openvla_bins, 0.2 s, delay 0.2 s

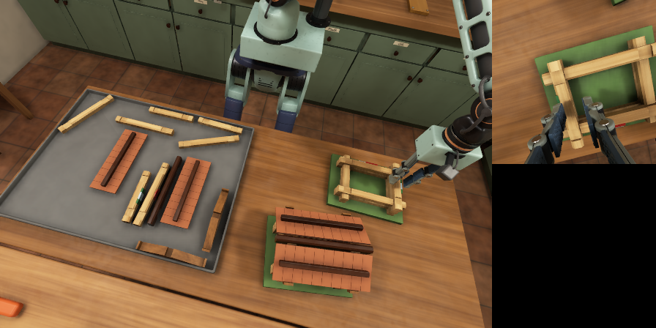R 425 40 665, -7 50 87, -97 -25 7, 28. Base. Camera 671, 8 -49 -87

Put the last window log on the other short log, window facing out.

84 125 122 128 128 128 52 128 128 128
